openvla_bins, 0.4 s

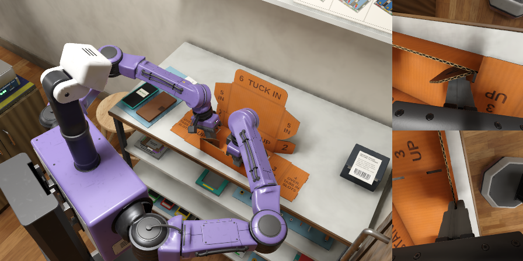R 144 107 1298, 1 63 77, -60 62 -51, 2. L 62 41 1403, 27 76 59, -76 -21 62, 0. Base. Camera 1131, 0 -64 -77

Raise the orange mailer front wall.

128 128 128 128 128 128 0 127 141 117 128 128 128 0 128 128 128
